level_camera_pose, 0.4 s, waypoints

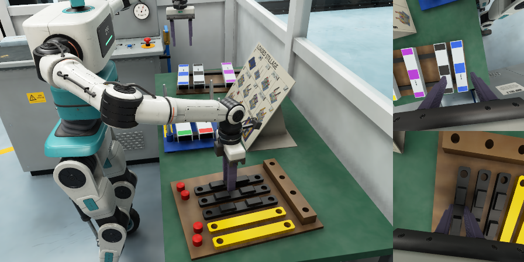R 76 696 766, 0 100 0, 25 0 -97, 29. L -88 501 1558, 0 100 0, -100 0 -3, 68. Base. Camera 1539, -2 55 84, 100 4 0
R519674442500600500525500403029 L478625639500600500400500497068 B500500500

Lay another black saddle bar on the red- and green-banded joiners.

R519671442500600500525500403000
